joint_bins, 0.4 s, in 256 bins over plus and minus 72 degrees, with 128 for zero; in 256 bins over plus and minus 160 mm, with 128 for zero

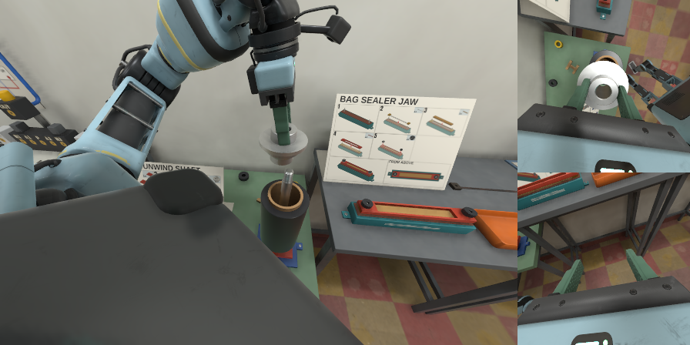R joints 71 102 -79 116 -30 15 -76, 432 -447 240, 69 44 -57, 55 -83 2, 78. L joints 122 55 -60 120 -68 107 18, 385 232 487, 12 -17 -98, -81 -59 0, 49. Torso joints 445. Base. Head 46 45. Camera 148 59 661, 49 51 -71, 72 -69 0

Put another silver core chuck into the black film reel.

128 129 129 128 128 128 128 181 128 126 119 133 123 119 132 83 127 128 128 128 128 128
